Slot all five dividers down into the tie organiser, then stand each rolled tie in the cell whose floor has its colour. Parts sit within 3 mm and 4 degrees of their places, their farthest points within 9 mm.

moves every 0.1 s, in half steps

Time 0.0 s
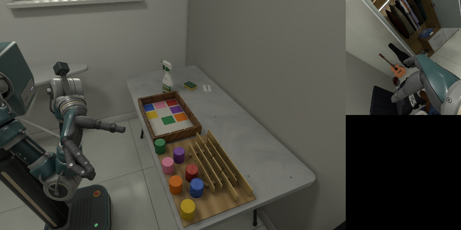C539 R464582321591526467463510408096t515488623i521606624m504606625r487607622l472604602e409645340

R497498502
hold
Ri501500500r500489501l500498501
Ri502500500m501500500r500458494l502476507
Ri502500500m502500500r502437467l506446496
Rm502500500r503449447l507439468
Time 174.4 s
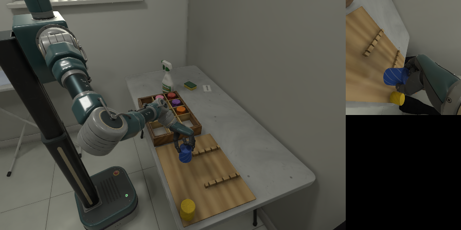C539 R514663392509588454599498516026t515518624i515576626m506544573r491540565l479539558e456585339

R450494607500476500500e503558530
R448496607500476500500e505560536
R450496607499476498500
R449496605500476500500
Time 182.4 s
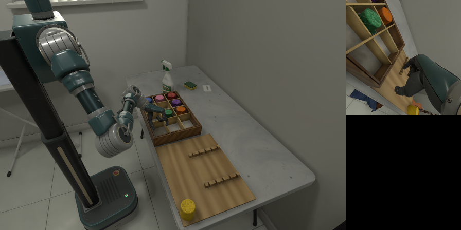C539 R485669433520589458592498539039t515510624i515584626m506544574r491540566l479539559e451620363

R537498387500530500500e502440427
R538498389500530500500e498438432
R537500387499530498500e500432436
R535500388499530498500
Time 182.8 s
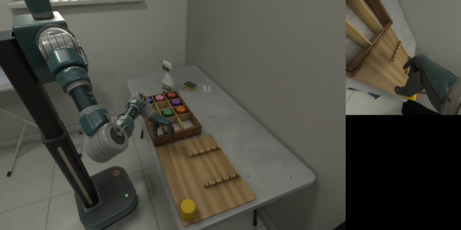C539 R492669413512589455598498521039t515510624i515584626m506544574r491540566l479539559e451607349

R537502387500530500500
R537502387500530500500
R537502387500530500500
R537500387499530498500
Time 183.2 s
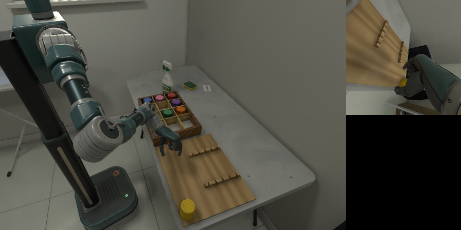C539 R500670387501589454600498498039t515510624i515584626m506544574r491540566l479539559e452593339

R537500387499530498500
R535502388500530500500
R535504391500530500500
R533506396500528500500
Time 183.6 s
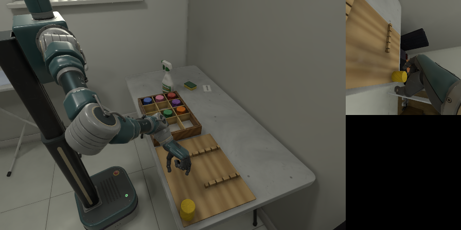C539 R508671365491589455597498477039t515510624i515584626m506544574r491540566l479539559e453579335

R530508403500526500500
R528508408500524500500
R527510414499522498500
R524516424500520500500
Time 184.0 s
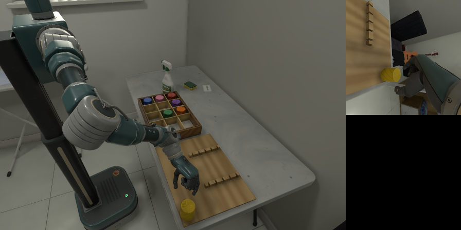C539 R513674347484589457592498462039t515510624i515584626m506544574r491540566l479539559e454574334

R520522438500516500500
R511524462500510500500
R502524483
R498514497
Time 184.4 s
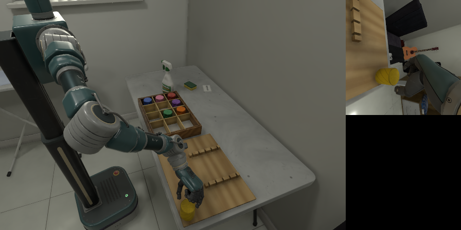C539 R516679339481589459590499456039t515510624i515584626m506544574r491540566l479539559e453577334

hold
hold
R498506501t500497500i500503500
R498514501497502499500t500495500i500505500e498520505
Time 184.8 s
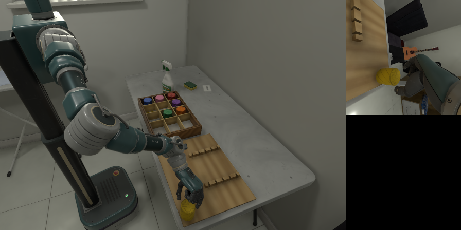C539 R516680339481589459590499456041t515509624i515585626m506544574r491540566l479539559e453579334

R498522501
R501526502
R498530501
R497532502
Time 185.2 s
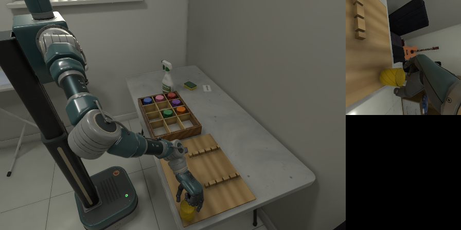C539 R516686339481589458589498455046t515505624i515588626m506544574r491540566l479539559e452585336

R496528500
R497522499
R498512501
hold
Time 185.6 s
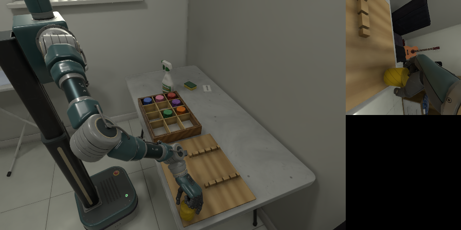C539 R516690339481589458589498455046t515505624i515588626m506544574r491540566l479539559e451590337

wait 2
Rt500506500i500496500
R497500499t500511500i500490500
Ri500490500
Rt500504500i500496500
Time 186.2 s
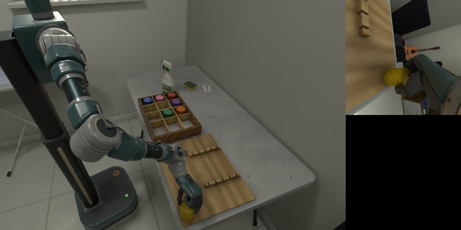C539 R516690339481589458589498455034t515514624i515581626m506544574r491540566l479539559e451590337

Rt500502500i500496500
Rt500502500
Rt500501500
Rt500502500i500496499m500500498r499500498l500500499
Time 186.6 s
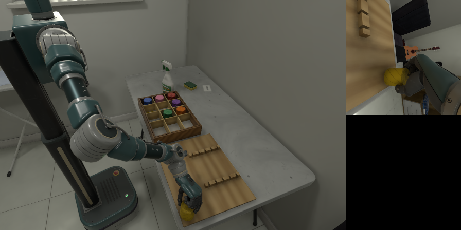C539 R516690339481589458589498455032t515514624i515579626m506544574r491540566l479539559e451590337

Rt500503500i500496499m500500497l500500498
Rr500500498
Ri500497500m500500498
Rr500501499l501500499
hold
Rt500503500i500497500
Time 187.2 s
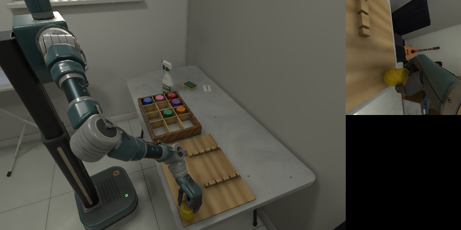C539 R516690339481589458589498455030t515515625i515576625m506544570r490541563l479539557e451590337

R498490501
R498480501
R498460501
R498442501m500500501l500500501
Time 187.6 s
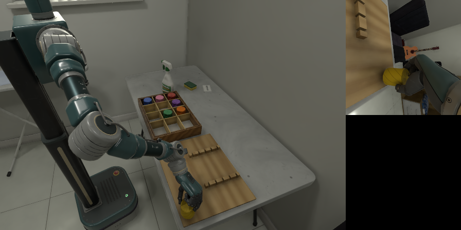C539 R516685339481589458589498455029t515516625i515575625m506544570r490541563l479539557e452587336

R498422501r500500501
R498418501
R498430501m500500501
R498454501r500500501
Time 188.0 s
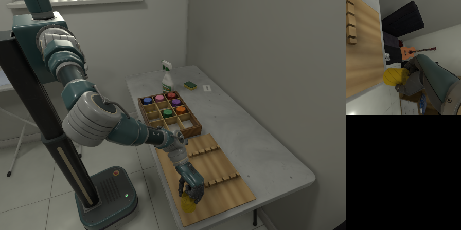C539 R516671339481589458589498455028t515516625i515575625m506544572r490541564l479539558e455571334

R497478499m500500501l500500501
Rm500500501
hold
hold
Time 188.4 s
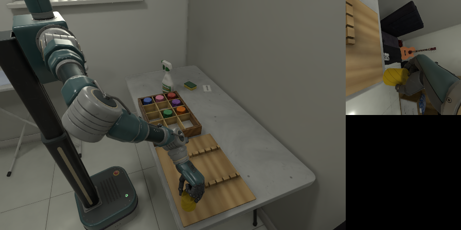C539 R516669339481589458589498455028t515516625i515575625m506544572r490541564l478539559e456567334

R497498502
hold
R497496502
R496492505500498500500
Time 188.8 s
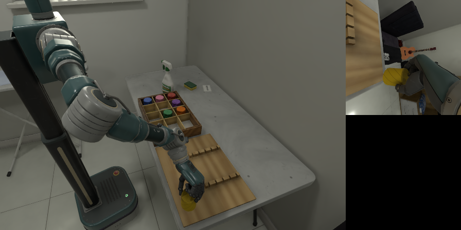C539 R516669339481589458589498455028t515516625i515575625m506544573r490541564l478539559e456567334

R494488513500496500500
R488482527500492500500
R483478547500486500500
R475478569500480500500
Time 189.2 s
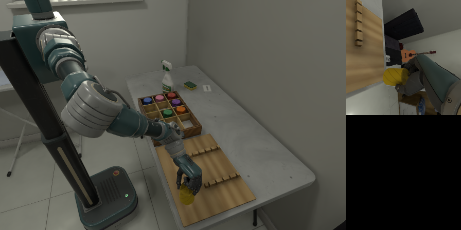C539 R514666346484589457592498462028t515516625i515575625m506544573r490541564l478539559e457564334

R468482589500474500500
R462484604500470500500
R460486612500468500500m500500501
R458490616502466499500
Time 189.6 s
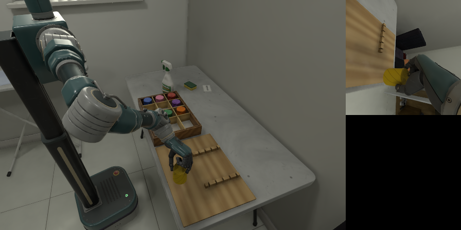C539 R507663367493589454598498482028t515516625i515575625m506544573r490541564l478539559e456568334

R458494616500466500500
R458496616500466500500
R458496616500466500500
R458496616500466500500
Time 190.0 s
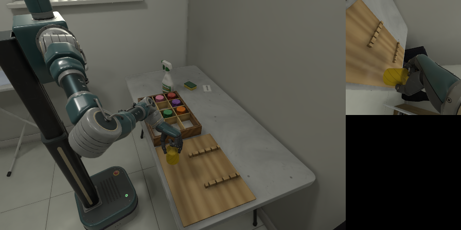C539 R500662390505589454600498506028t515516625i515575625m506544573r490541564l478539559e453584336

R458496616500466500500
R458498616501466502500
R458498613501466502500e501570546
R458498613500466500500e504568551
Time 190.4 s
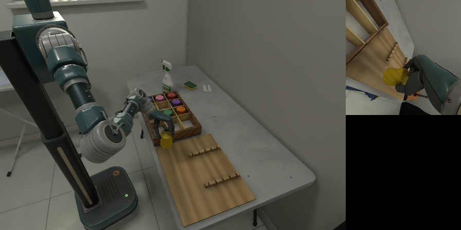C539 R492661413515589456596498529028t515516625i515575625m506544573r490541564l478539559e451601344

R459498615502466499500e502566556
R458500616500466500500e501566562
R458500616500466500500e503560567
R458502613500466500500
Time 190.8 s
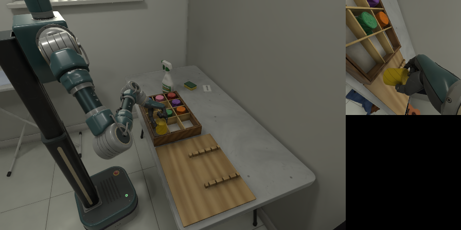C539 R485661436525588461586498551028t515516625i515575625m506544573r490541564l478539559e452615357

R458504613502466499500
R458504613502466499500
R458502613501464502500
R460502612501466502500e510528575
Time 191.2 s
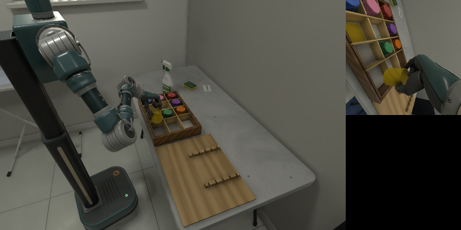C539 R477662459533589468572498570028t515516625i515575625m506544573r490541564l478539559e452625373

R461504610500466500500e510524575
R462506607502468499500e507520574
R461506602502468499500e504518569
R464508594501472502500e503512565
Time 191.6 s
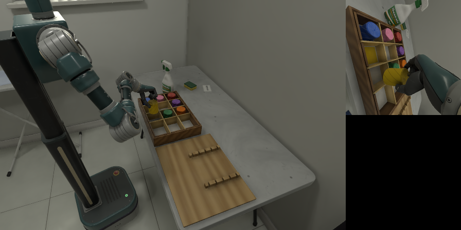C539 R471663480540588476554498584028t515516625i515575625m506544573r490541564l478539559e454629389

R468510585501474502500e502510561
R471512579500476500500e501506555
R474516568502478499500e501504546
R479518553502484499500
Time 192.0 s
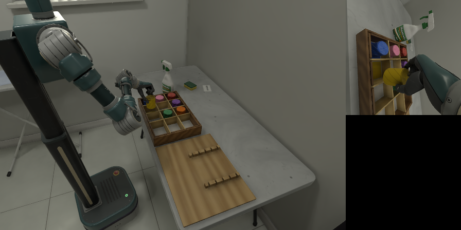C539 R466666496543588483541498591028t515516625i515575625m506544573r490541564l478539559e454631400

R486520536500488500500
R491516521
R494512510
hold
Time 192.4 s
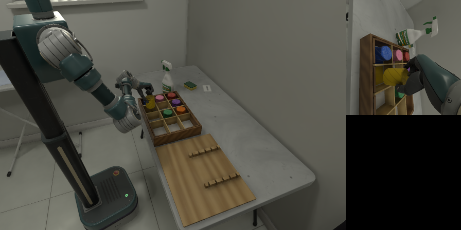C539 R464669500544588484537498593028t515516625i515575625m506544573r490541564l478539559e453632404

hold
hold
R497512499
R497526499
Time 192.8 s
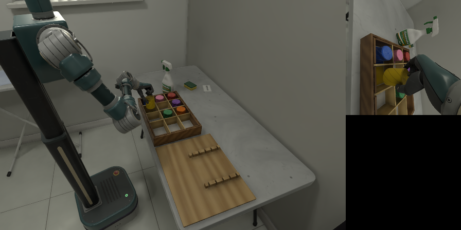C539 R464671499544588484537498593028t515516625i515575625m506544573r490541564l478539559e453632404

R497544499
R498554501
R498562501
R498560501
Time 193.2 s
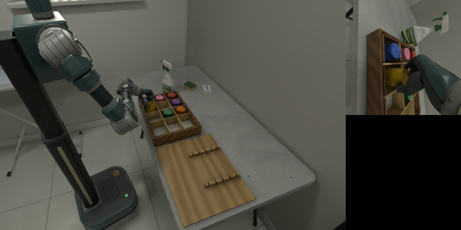C539 R464682499544589484537498593028t515516625i515575625m506544573r490541564l478539559e450633403

R498546501502498499500
R498530501
R497514499
hold
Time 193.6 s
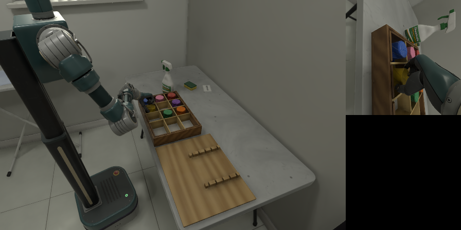C539 R464688499544588485536498593028t515516625i515575625m506544573r490541564l478539559e448634403

hold
hold
R497494502
R497490502
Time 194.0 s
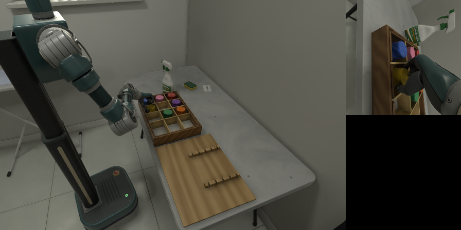C539 R464687500544589485536498593028t515516625i515575625m506544573r490541564l478539559e448634402

R497490502
R498494501
hold
R497500502
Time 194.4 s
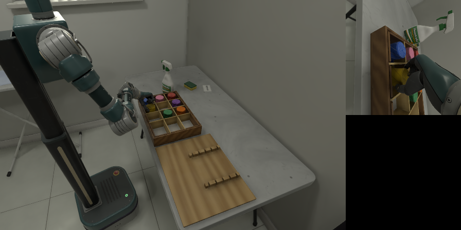C539 R464686500544589485536497593028t515516625i515575625m506544573r490541564l478539559e448634403

R496504500
R496506500e504498502
R497506499
R498504501
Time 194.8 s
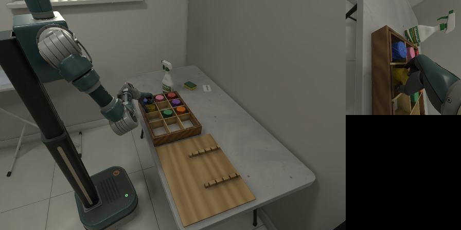C539 R464687500544588485536497593028t515516625i515575625m506544573r490541564l478539559e449634403

hold
hold
hold
hold
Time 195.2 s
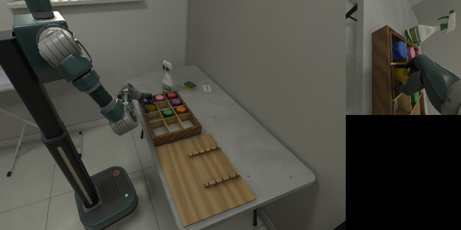C539 R464688500544588485536498593028t515516625i515575625m506544573r490541564l478539559e449634403

R497500499t500501500
Rt500499500i500501500r500499501
Rt500496500i500505500l501500501
Rt500494500i500508500m500500501r500500501
Ri500507500r500500501
hold
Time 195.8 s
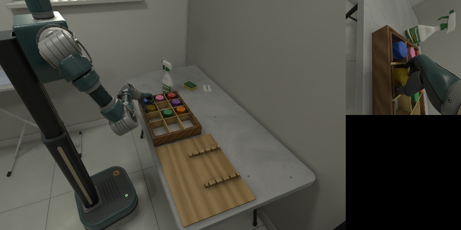C539 R464688500544589485536497593037t515511625i515582626m506544574r490540566l479539559e449634403

hold
R497486499
R497470499
R498446501
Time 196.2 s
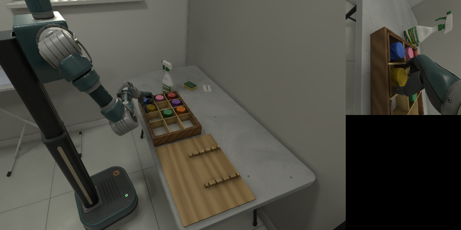C539 R464684499544589485536497593038t515510625i515584626m506544574r490540566l479539560e449634402

R498426501
R499408503e525486507
R498400501e527484512
R498400501e526484517
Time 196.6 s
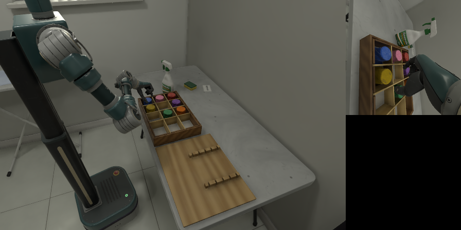C539 R464666499544589485536497593039t515510625i515584626m506544574r490540566l479539560e453631403

R498406501
R497428502
R497454502
R498480501
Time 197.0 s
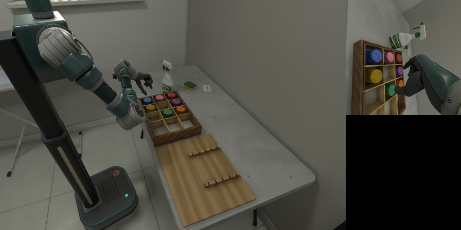C539 R464653499544589485536497593039t515510625i515584626m506544574r490540566l479539560e456630406

R498492501
hold
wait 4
R497502499
hold
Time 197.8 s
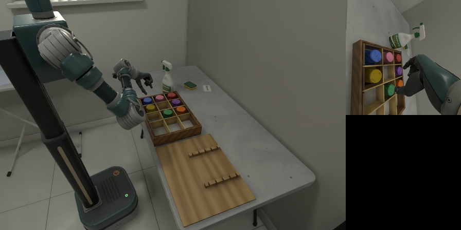C539 R464653500544588485536497593039t515510625i515584626m506544574r490540566l479539560e456629407

hold
hold
R494506510t500498500i500502500
R490516519
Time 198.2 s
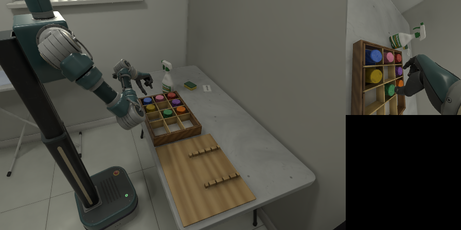C539 R464654500544588485536498593040t515509625i515585626m506544574r490540566l479539560e456630407

R484534537
R479550549500502500500
R474566563
R471574571499500498500e469508559
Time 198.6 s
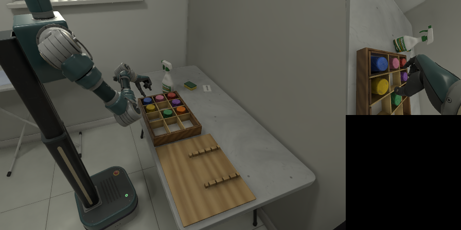C539 R460665511544588484537498593041t515508625i515586626m506544574r490540566l479539560e451632414

R473572566
R478564554
R484550532
R490534515500500500500
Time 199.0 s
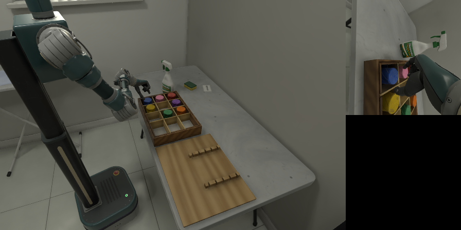C539 R456677520545588484537498593041t515508625i515586626m506544574r490540566l479539560e445633424

R496516505
hold
hold
R499500498
hold
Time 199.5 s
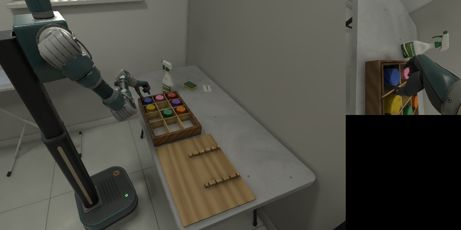C539 R456678521544588484537499593041t515508625i515586626m506544574r490540566l479539560e445633425

hold
hold
R498498501
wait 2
R499508498
R502516499502500499500
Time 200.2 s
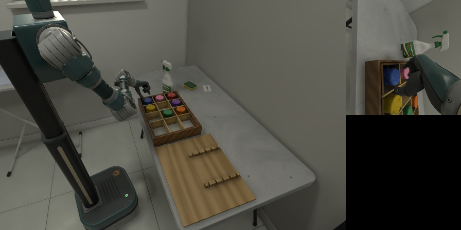C539 R456678520544588484537499593041t515508625i515586626m506544574r490540566l479539560e445633424

R501524497
R500526500
R498528501
R498528501
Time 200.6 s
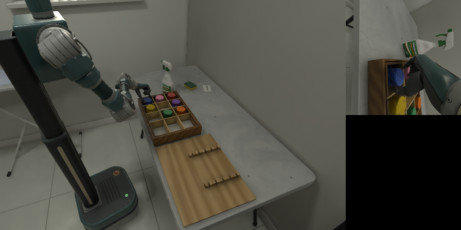C539 R457683520545588484537498593041t515508625i515586626m506544574r490540566l479539560e443634424

R497526499
R497522499
hold
R498504501
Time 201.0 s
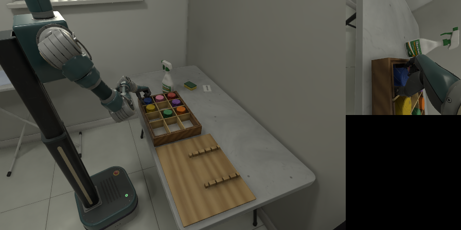C539 R457688520545588484537498593041t515508625i515586626m506544574r490540566l479539560e442634424

hold
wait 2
R497500499t500504500i501495500
R497502499t500509500i501490500
Rt500502500i500498500m500500499r500500499
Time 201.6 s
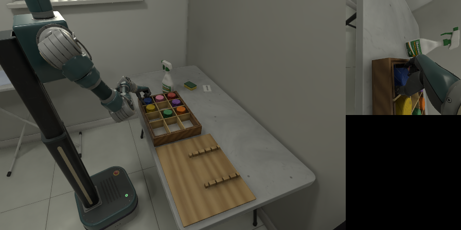C539 R457688520545588484537498593033t515514625i516579626m506544574r490540566l479539560e442634424

Rt500502500i500498500m500500498r500500498l500500498
Rt500501500i500496500m500500501r499500500l500499500
Ri500495500m500500501r500500501l500500501
Rt500504500l500500501
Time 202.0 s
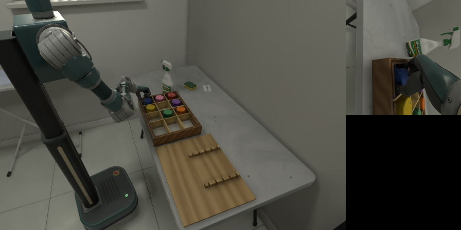C539 R457688520545588484537498593030t515515625i515576626m506544574r490540566l479539560e442634424

Rt500501500
Rt500503499i500496499m500500498r500500498l500500499
Rt500503499m500500497l500500498
Rr500500497
Rm500500498r500501498l500501498
Rt500502500i500498500
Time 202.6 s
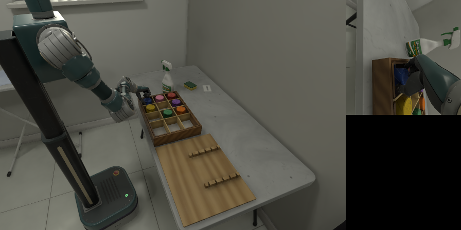C539 R457688520545588484537498593026t515517624i515574625m506544571r490541563l478540557e442634424

R498498501
R498492501
R498484501t500502500i500497500
R497468499i500498500e515494498
R497454499
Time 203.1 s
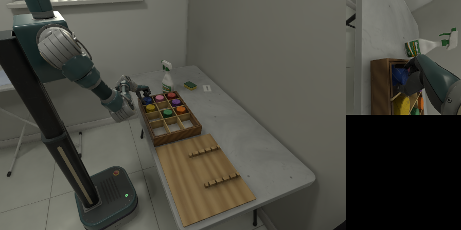C539 R457685520545588484537498593025t515518624i515573625m506544571r490541563l478540557e443634424

R497438499
R496434500t500501500m500500501r500500501l501499501
R496444500
R496462500i500499500
